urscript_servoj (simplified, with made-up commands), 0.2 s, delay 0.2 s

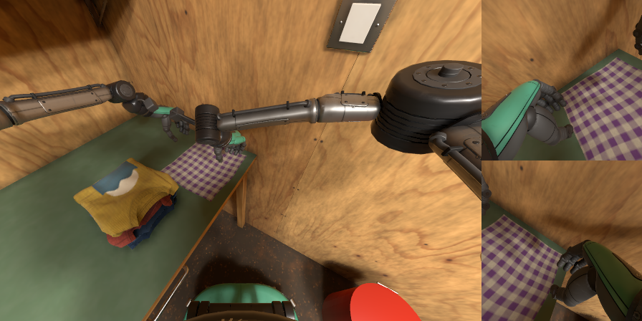R joints 103 11 -104 95 58 -86 118, 516 54 912, 5 11 -99, 89 -45 -1, 35, tips 15 22 124, 21 72 126, 4 72 125, -13 73 122, -28 74 109. L joints 102 51 -107 76 114 -43 -16, 621 229 910, -8 -11 -99, -83 56 0, 35, tips 15 -22 124, 21 -72 125, 4 -72 125, -13 -73 122, -27 -75 109. Torso joints 242. Base. Head 0 40. Camera 140 0 1292, 68 0 -74, 0 -100 0
right: servoj([1.7896, 0.1884, -1.8176, 1.6573, 1.0058, -1.4934, 2.0651])
right: rq_move(162)
right: set_thumb([0.015, 0.022, 0.124])
right: set_index([0.021, 0.072, 0.126])
right: set_middle([0.004, 0.072, 0.125])
right: set_ring([-0.013, 0.073, 0.122])
right: set_little([-0.028, 0.074, 0.109])
left: servoj([1.7849, 0.8825, -1.8742, 1.3324, 1.9914, -0.7539, -0.2843])
left: rq_move(162)
left: set_thumb([0.015, -0.022, 0.124])
left: set_index([0.021, -0.072, 0.125])
left: set_middle([0.004, -0.072, 0.125])
left: set_ring([-0.013, -0.073, 0.122])
left: set_little([-0.027, -0.075, 0.109])
set_torso([0.242])
set_base([0.000, 0.000, 0.0000])
set_head([0.0006, 0.7014])

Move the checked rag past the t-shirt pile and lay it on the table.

right: servoj([1.7119, 0.1396, -1.8972, 1.5856, 0.9364, -1.4357, 2.1376])
left: servoj([1.6917, 0.8348, -1.9004, 1.2643, 2.0256, -0.6588, -0.3456])
left: rq_move(161)
left: set_thumb([0.015, -0.021, 0.124])
left: set_index([0.021, -0.071, 0.125])
left: set_little([-0.028, -0.075, 0.109])
set_base([0.000, 0.000, -0.0004])
